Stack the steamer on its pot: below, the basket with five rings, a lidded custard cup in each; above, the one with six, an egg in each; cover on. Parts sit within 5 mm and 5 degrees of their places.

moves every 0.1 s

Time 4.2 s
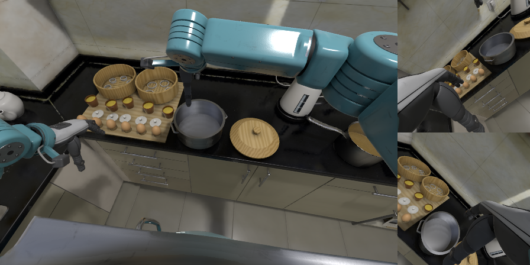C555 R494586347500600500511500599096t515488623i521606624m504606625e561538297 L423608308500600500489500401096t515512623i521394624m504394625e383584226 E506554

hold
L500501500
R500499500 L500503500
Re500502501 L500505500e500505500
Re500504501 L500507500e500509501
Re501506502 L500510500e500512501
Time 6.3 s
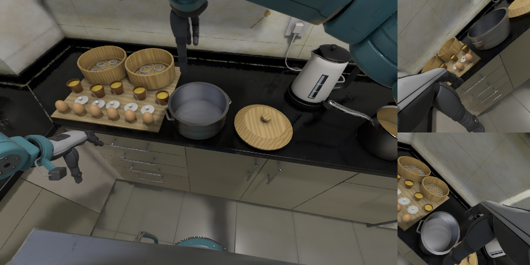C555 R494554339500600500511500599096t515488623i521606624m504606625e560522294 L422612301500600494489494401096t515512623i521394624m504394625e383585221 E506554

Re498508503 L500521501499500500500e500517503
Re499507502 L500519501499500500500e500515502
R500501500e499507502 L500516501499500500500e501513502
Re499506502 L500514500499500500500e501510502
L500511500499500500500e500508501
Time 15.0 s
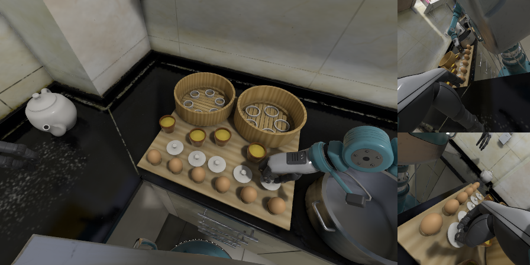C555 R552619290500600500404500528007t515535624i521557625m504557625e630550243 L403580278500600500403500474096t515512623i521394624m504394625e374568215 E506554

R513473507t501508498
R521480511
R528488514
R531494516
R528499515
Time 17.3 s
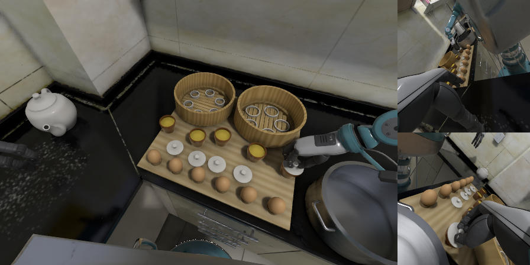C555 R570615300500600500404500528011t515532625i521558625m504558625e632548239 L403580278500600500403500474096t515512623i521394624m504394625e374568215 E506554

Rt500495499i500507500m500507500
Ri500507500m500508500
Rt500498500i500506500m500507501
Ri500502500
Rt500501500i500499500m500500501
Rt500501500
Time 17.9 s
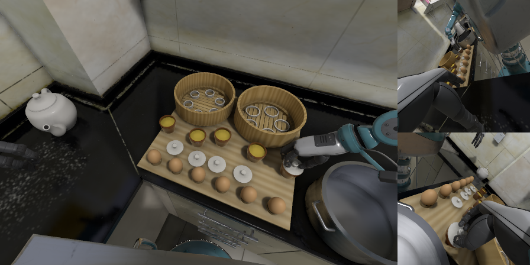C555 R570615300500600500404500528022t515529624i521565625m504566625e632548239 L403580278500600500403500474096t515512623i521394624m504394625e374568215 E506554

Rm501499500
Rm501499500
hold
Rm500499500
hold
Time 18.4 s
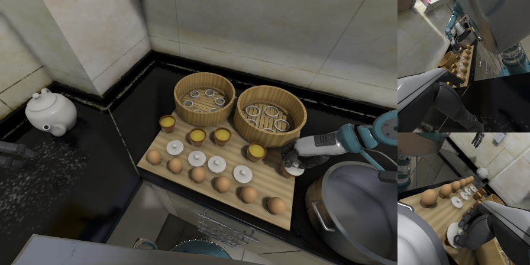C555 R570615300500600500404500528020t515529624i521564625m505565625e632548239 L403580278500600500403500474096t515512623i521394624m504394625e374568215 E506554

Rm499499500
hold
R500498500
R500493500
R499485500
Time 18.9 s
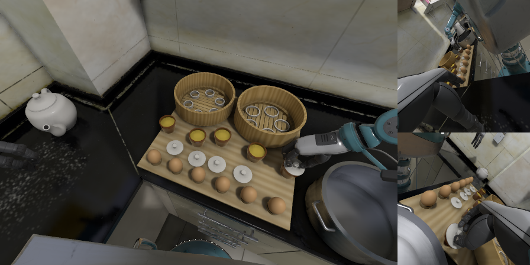C555 R570614300500600500404500528020t515529624i521564625m504564625e632547239 L403580278500600500403500474096t515512623i521394624m504394625e374568215 E506554

R496477500
R489479499e500492504
R479489499m500501500
R468501498
R458510498
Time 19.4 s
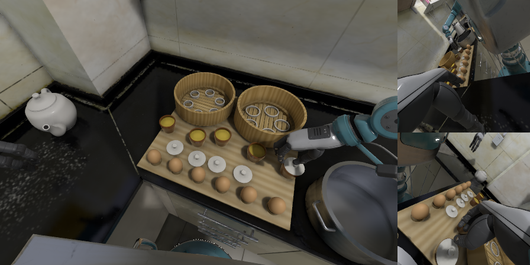C555 R562607299500600500404500528020t515529624i521564625m504564625e631546242 L403580278500600500403500474096t515512623i521394624m504394625e374567215 E506554

R452514497
R449516497
R453515497e482513531
R461514497
R473513498
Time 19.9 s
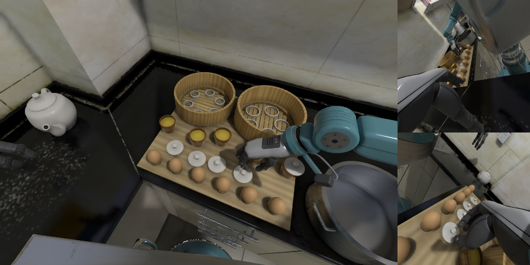C555 R536615297500600500404500528021t515529624i521564625m504565625e622553258 L403580278500600500403500474096t515512623i521394624m504394625e374567215 E506554

R486513499
R495510500 L500500500
hold
hold
hold
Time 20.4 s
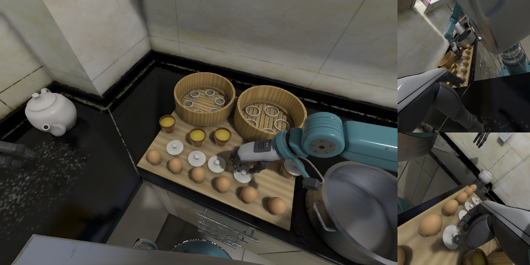C555 R534618297500600500404500528021t515529624i521564625m504565625e620556260 L402580278500600500403500474096t515512623i521394624m504394625e374567215 E506554

R501506499
R501512499
R500514500
R500513500t500503500i500498500m500497500
R500509500t500505500i500496500m500495500
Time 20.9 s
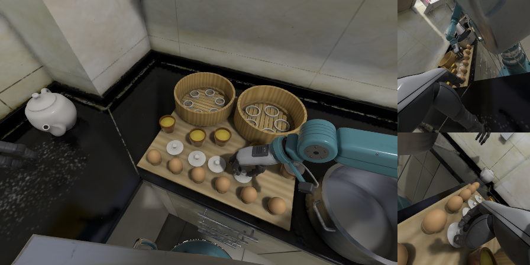C555 R534623297500600500404500528020t515530624i521564625m504564625e619558260 L402580278500600500403500474096t515512623i521394624m504394625e374567215 E506554

R500504500t500505500i500496500m500495500
Rt500505500i500496500m500495500
Rt500499500i500496500m500495500
Ri500496500m500494500
Rt500499500i500495500m500497500
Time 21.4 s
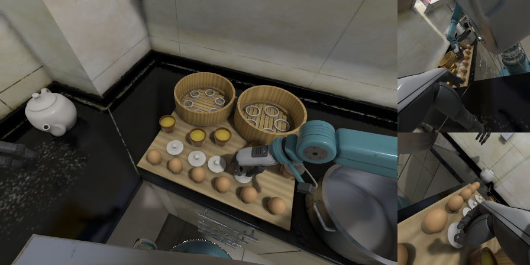C555 R534624297500600500404500528011t515531625i521557625m504556626e619558260 L402580278500600500403500474096t515512623i521394624m504394625e374567215 E506554

Ri500495500m500501500
R501502500
Rt500506498i499498499m501498499
R501500500t501511497i499496498m501495499
R501497500t501513496i499494497m500495498
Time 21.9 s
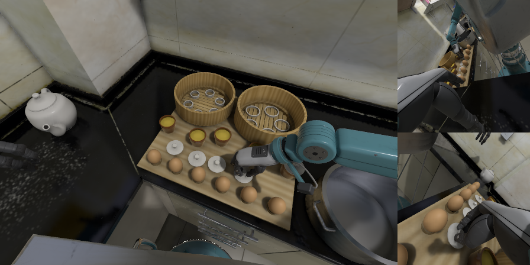C555 R534624297500600500404500528008t515533624i521555625m504556626e619558260 L402580278500600500403500474096t515512623i521394624m504394625e374567215 E506554

R501490500
R500481500t500508498i500496498m500497499
R501474502
R504471505t500507498
R508473512
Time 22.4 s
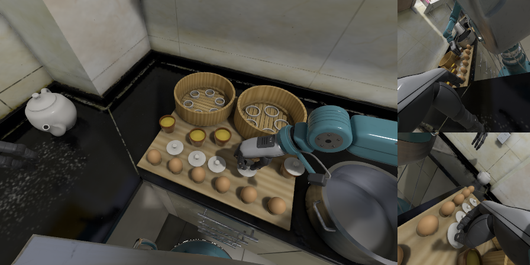C555 R535613299500600500404500528008t515533624i522555625m504556626e621554260 L402580278500600500403500474096t515512623i521394624m504394625e374567215 E506554

R514479519
R518487524
R520494527
R518499525e499495503
R514502520
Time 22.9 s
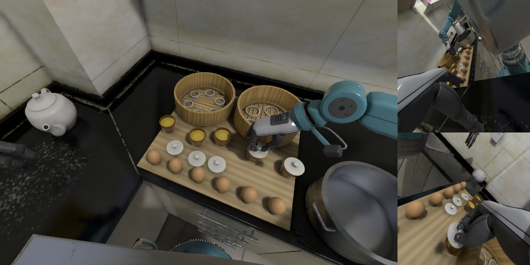C555 R544608311500600500404500528008t515533624i522555625m504556626e621550260 L402580278500600500403500474096t515512623i521394624m504394625e374568215 E506554

R510505513t500509498m500496498
R505507506
R502506502
hold
R500501500
hold
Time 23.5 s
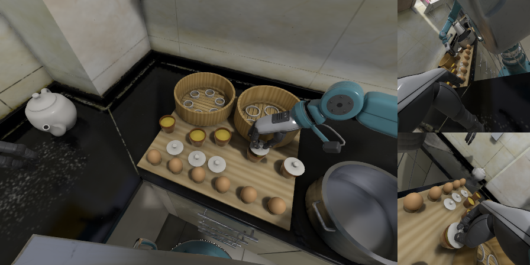C555 R546611313500600500404500528007t515533625i522555625m504556625e621551261 L402580278500600500403500474096t515512623i521394624m504394625e374567215 E506554

hold
R499504499503500500500
R498507499505500500500
R498510499
R499510499t500506498i499496499
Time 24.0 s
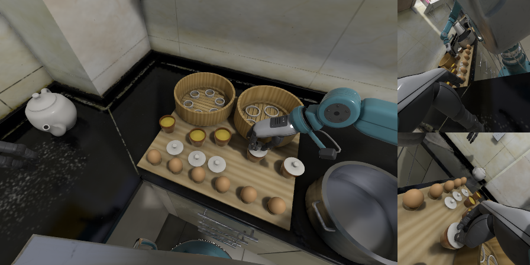C555 R545614313500600504404499528007t515533625i522555625m504556625e621552260 L402580278500600500403500474096t515512623i521394624m504394625e374567215 E506554

R500507499t500502500i500499500m500499500
R500503500t500499500i500501500m500501500
Rt500499500m500502500
Rt500498500i500502500m500502500
Rt500498500i500503500m500503500
Rt500495500i500507500m500508500
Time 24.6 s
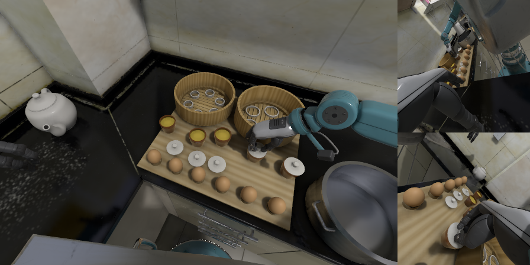C555 R545615313500600504404499528011t515531625i521557625m504558625e621553260 L402580278500600500403500474096t515512623i521394624m504394625e374568215 E506554

Rt500495500i500508500m500509500
Ri500505500
Rt500497499m501501500
hold
Rt500498500m500498500
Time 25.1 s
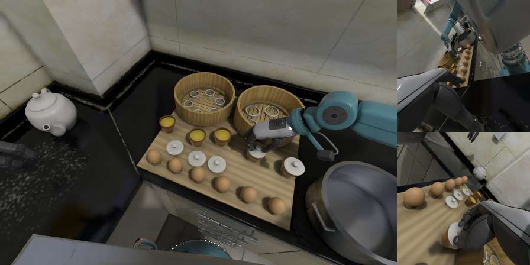C555 R546615313500600504404499528024t515526624i522564625m504566625e621553260 L402580278500600500403500474096t515512623i521394624m504394625e374568215 E506554

Rt500501500m499500500
Rt500506499i499498499m500499499
Rt501510498i499495499m500498499
Rt501510498i499495499
R500498500i500496499
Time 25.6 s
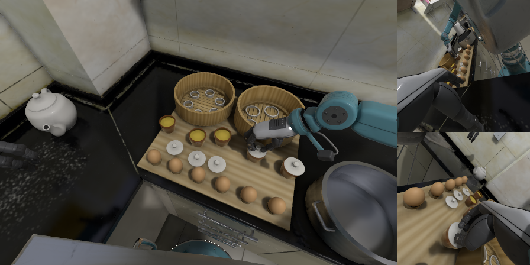C555 R546615313500600504404499528016t516532623i521561624m504564624e621553260 L402580278500600500403500474096t515512623i521394624m504394625e374567215 E506554

R500493500t500505499i500497499m500498500
R499486500
R497478499t500499501i500500501
R491479498t500497501i500502501m500500501
R483487496i500501501
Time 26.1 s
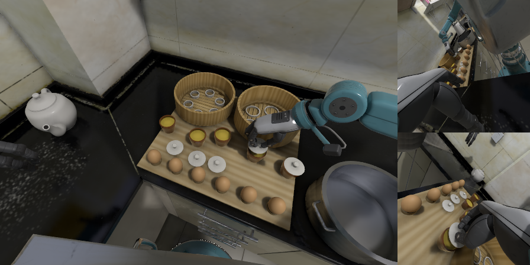C555 R544607313500600504404499528011t516535623i521559624m504562625e621550260 L402580278500600500403500474096t515512623i521394624m504394625e374568215 E506554

R473499494499500500500i500502500m500501500
R463509492498500500500t499495501i500504501m500502500e483505521
R457515490498500500500
R455516490498500500500
R458516490
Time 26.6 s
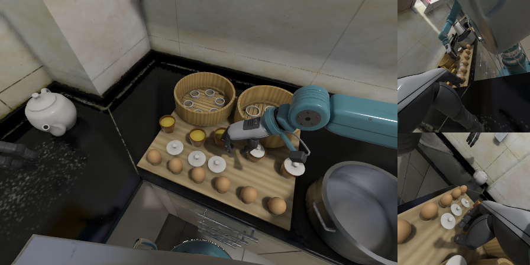C555 R525611308500600501404500528020t515530624i521564626m504564625e612553270 L402580278500600500403500474096t515512623i521394624m504394625e374567215 E506554

R465515492499500500500
R477513495499500501500
R489512497
R496509499 L500500500
hold
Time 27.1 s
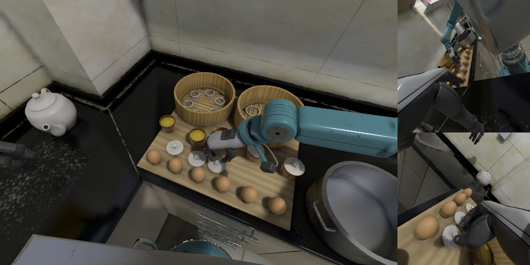C555 R515618306500600500404500528020t515529624i521564626m504564625e604559275 L402580278500600500403500474096t515512623i521394624m504394625e374567215 E506554

hold
hold
hold
hold
R500506500
R500511500
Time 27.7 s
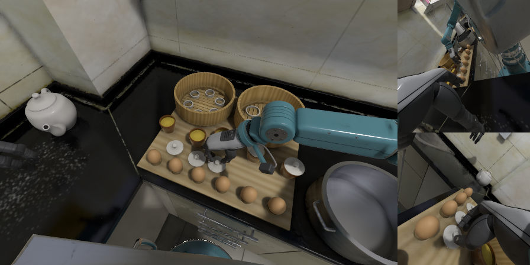C555 R514619306500600500404500528020t515529624i521564626m504564625e604560275 L402580278500600500403500474096t515512623i521394624m504394625e374567215 E506554

R500514500
R500513499t500502500i500497500m500497500
R500509499t500504500i500494500m500495500
R500504500t500504500
Rt500504500i500494500m500495500
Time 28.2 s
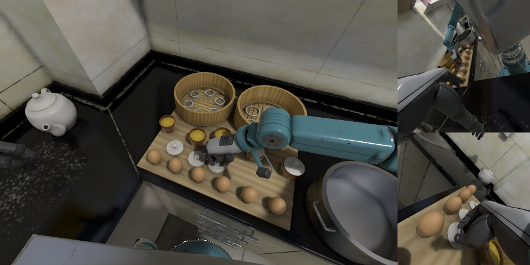C555 R514624305500600500404500528012t515532624i521559626m504560625e604562274 L402580278500600500403500474096t515512623i521394624m504394625e374567215 E506554

Rt500504500i500494500m500495500
Rt500499500m500495500
Ri500499499m500495500
Rt501505499i500495498m500499499
Rt501511498i500494498
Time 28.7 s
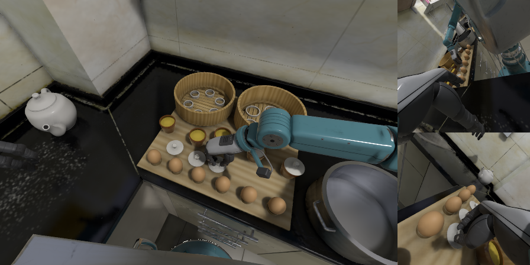C555 R514624305500600500404500528009t515532625i521556626m504555625e604562274 L402580278500600500403500474096t515512623i521394624m504394625e374567215 E506554

Rt501513497i500493498m501500499
Rt501510497
R500500500t501511497i499492498m500497499
R500497500i499492497
R500493500t501511497
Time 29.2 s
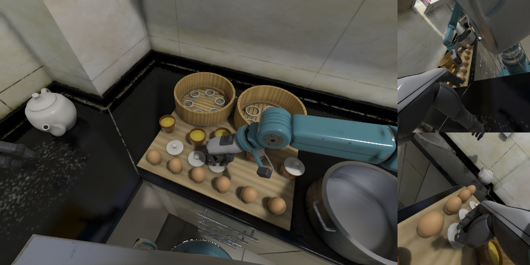C555 R515623305500600500404500528008t515533624i521555626m504556625e604562274 L402580278500600500403500474096t515512623i521394624m504394625e374567215 E506554

R500485501
R500478502e502485504
R501473507
R503473514
R506479524
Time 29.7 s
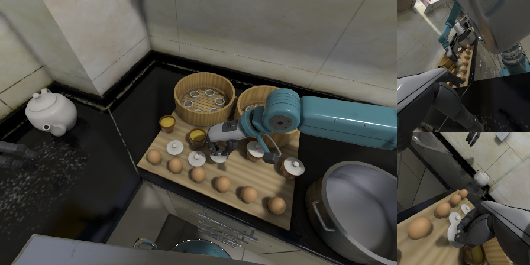C555 R515612310500600500404500528007t515533624i521555626m504556625e605556276 L402580278500600500403500474096t515512623i521394624m504394625e374568215 E506554

R508486532
R509493536
R509496535
R507499529
R506501522
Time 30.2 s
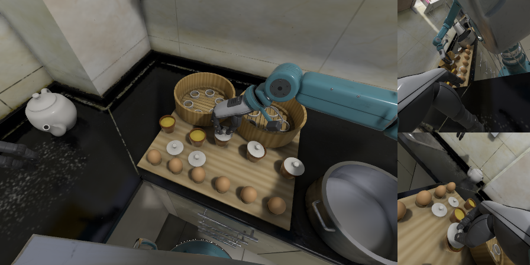C555 R520609326500600500404500528007t515533624i521555626m504556625e601554279 L402580278500600500403500474096t515512623i521394624m504394625e374568215 E506554

R503504513
R502506506
hold
R500502500
hold
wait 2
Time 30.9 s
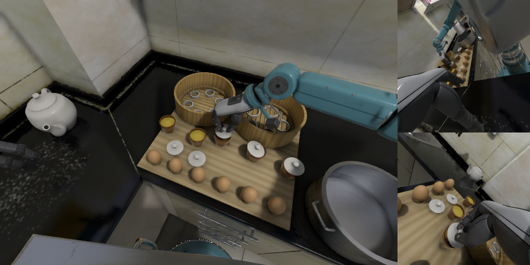C555 R520611329500600500404500528007t515533624i521555626m504556625e600555280 L402580278500600500403500474096t515512623i521394624m504394625e374568215 E506554

R499504499
R498508499
R498510500
R499509500t501509498i499494498
R500506500t500503499i500498499m500499499
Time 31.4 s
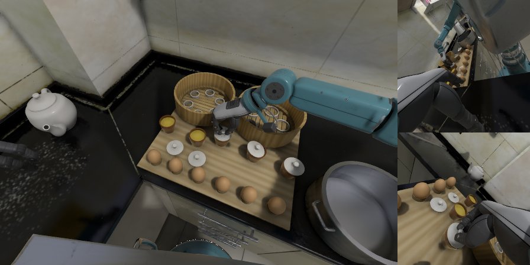C555 R520614329500600500404500528008t515533625i521555626m504556625e599557280 L402580278500600500403500474096t515512623i521394624m504394625e374568215 E506554

R500503500t500499500i500501500m500501500
Rt500499500i500501500m500502500
Rt500498500i500502500m500502500
Rt500498500i500503500m500503500
Rt500495500i500508500m500507500
Rt501497500i500510500
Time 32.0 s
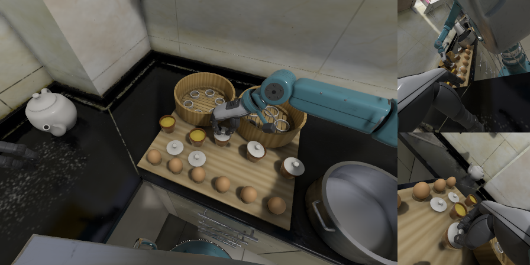C555 R519615329500600500404500528015t514529625i521559625m504560625e599557280 L402580278500600500403500474096t515512623i521394624m504394625e374568215 E506554

Rt501500500i500510500m501506501
Ri500505500m501504501
Ri500499500
hold
Ri500497500
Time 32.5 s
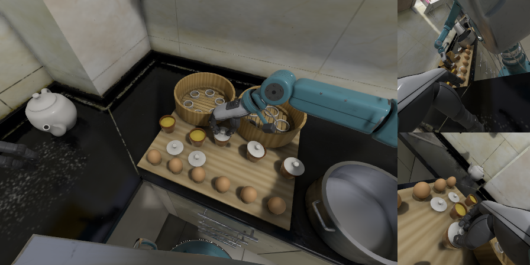C555 R520615329500600500404500528022t515529625i521566626m505565625e599557280 L402580278500600500403500474096t515512623i521394624m504394625e374568215 E506554

hold
hold
R500495500
R500488499
R497479498m499499500e502487503
R493476495e501485504
